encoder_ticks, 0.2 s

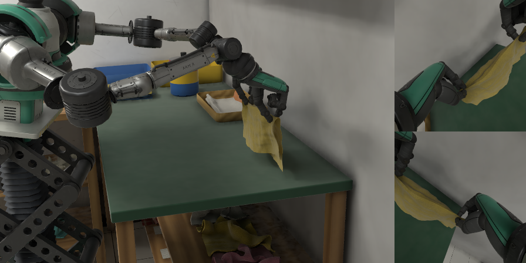R joints 74 44 -56 82 61 -61 16, 672 -207 161, 9 6 -99, 95 29 11, 0, tips 16 42 122, 16 58 123, 7 45 63, -10 43 56, -22 42 51. L joints 89 17 -81 81 40 -74 67, 641 -21 159, 13 -2 -99, -99 0 -13, 1, tips 15 -33 123, 20 -46 124, 4 -51 124, -13 -47 122, -28 -49 109. Torso joints 222. Base. Camera 497 -1432 533, -1 95 -31, 100 -1 -4
2890,2544,1412,2981,2737,1357,2226,0,16,42,122,16,58,123,7,45,63,-10,43,56,-22,42,51,3062,2237,1131,2967,2507,1201,2811,1,15,-33,123,20,-46,124,4,-51,124,-13,-47,122,-28,-49,109,222,0,0,2048

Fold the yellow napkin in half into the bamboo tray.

2876,2567,1417,3044,2715,1350,2280,0,16,45,121,16,55,122,7,45,63,-10,44,55,-22,42,51,3064,2268,1134,3018,2505,1191,2808,1,16,-40,121,20,-42,123,4,-52,124,-13,-47,122,-28,-50,109,222,0,0,2048
